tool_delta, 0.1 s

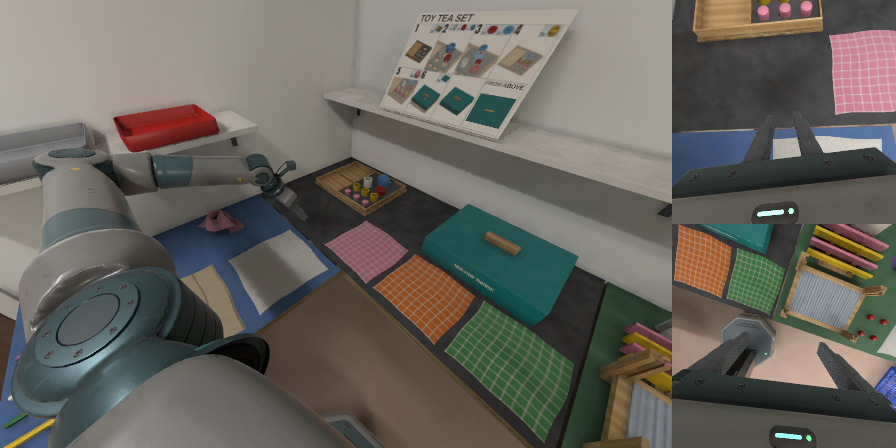R 477 232 0, 0 100 0, 79 0 -62, 128. L -134 537 652, 31 89 33, 73 0 -69, 35. Base. Head 38 42. Camera 1381, 0 67 74, 100 0 0

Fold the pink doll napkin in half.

R504501502500500500500 L502500503500500500500 B499500500 E499500
